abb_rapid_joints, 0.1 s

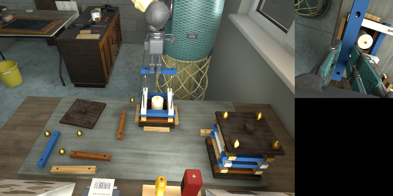R joints 150 37 32 128 -56 -58 -37, 560 -189 1070, -1 0 -100, 100 6 -1, 21. Torso joints 641. Base. Camera 1260 -151 1514, -74 -8 -67, -11 99 0
MoveAbsJ [150.1,37.2,32.2,127.9,-56.5,-57.7,-36.8], vmax, fine, tool0;
g_MoveTo 21.1;
Set_torso [641.4];
Set_base [0.0,0.0,0.0];

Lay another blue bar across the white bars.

MoveAbsJ [149.9,36.8,32.0,127.5,-57.1,-57.1,-36.6], vmax, fine, tool0;
g_MoveTo 0.0;
Set_base [0.2,0.0,0.0];
